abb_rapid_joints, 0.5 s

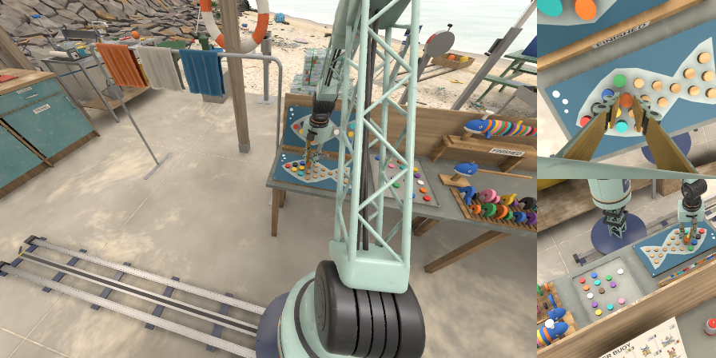R joints 33 44 109 0 27 38, 646 -407 67, 0 0 -100, -95 -32 0, 30. Torso joints 163. Base. Camera 51 173 772, 60 -32 -73, -46 -89 0
MoveAbsJ [33.4,44.3,108.8,-0.5,26.9,38.2], vmax, fine, tool0;
g_MoveTo 29.7;
Set_torso [162.9];
Set_base [0.0,0.0,0.0];

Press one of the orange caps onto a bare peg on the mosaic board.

MoveAbsJ [33.6,45.3,108.8,-0.1,25.9,37.6], vmax, fine, tool0;
g_MoveTo 0.0;
